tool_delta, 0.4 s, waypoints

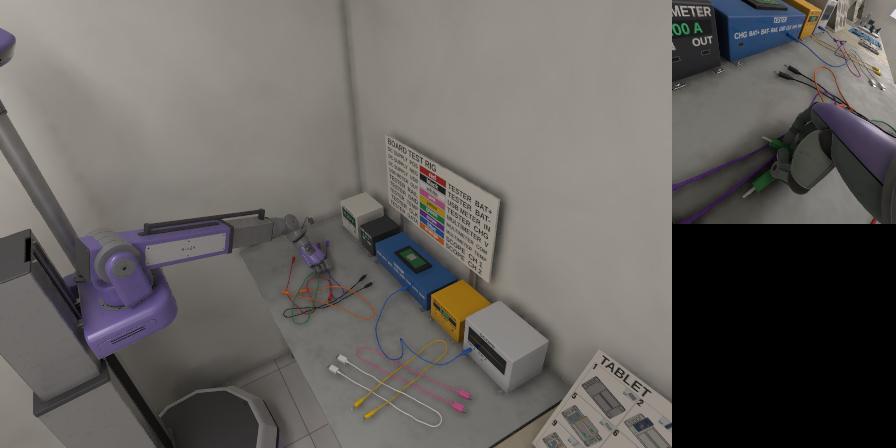R -179 1096 1282, 15 96 25, 62 11 -78, 0, tips 18 36 104, 19 59 103, 6 37 87, -9 31 78, -19 32 70. Base. Camera 1098, -7 57 82, 99 12 0

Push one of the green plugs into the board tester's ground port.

R500500500t502514491i503486491m500498496r501499496l502500496 B500500500
